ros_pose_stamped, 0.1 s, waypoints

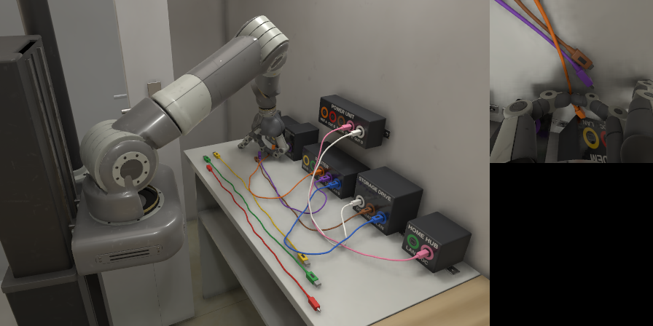R 538 517 5, 14 16 -98, -57 82 5, 0, tips 0 -12 158, 30 119 162, 0 7 161, -30 126 156. Camera 123 -699 648, 22 85 -47, 97 -25 0
pose: {position: {x: 0.5384, y: 0.5165, z: 0.0048}, orientation: {x: -0.293, y: 0.950, z: 0.055, w: 0.091}}
gripper: {position: 0.0000}
thumb: {thumb_x: 0.0000, thumb_y: -0.0123, thumb_z: 0.1577}
index: {index_x: 0.0303, index_y: 0.1185, index_z: 0.1624}
middle: {middle_x: 0.0000, middle_y: 0.0069, middle_z: 0.1606}
ring: {ring_x: -0.0303, ring_y: 0.1257, ring_z: 0.1558}

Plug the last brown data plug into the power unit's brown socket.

pose: {position: {x: 0.5274, y: 0.5152, z: 0.0342}, orientation: {x: -0.294, y: 0.950, z: 0.049, w: 0.091}}
thumb: {thumb_x: 0.0000, thumb_y: 0.0010, thumb_z: 0.1488}
index: {index_x: 0.0303, index_y: 0.1226, index_z: 0.1582}
middle: {middle_x: 0.0000, middle_y: -0.0166, middle_z: 0.1436}
ring: {ring_x: -0.0303, ring_y: 0.1269, ring_z: 0.1556}
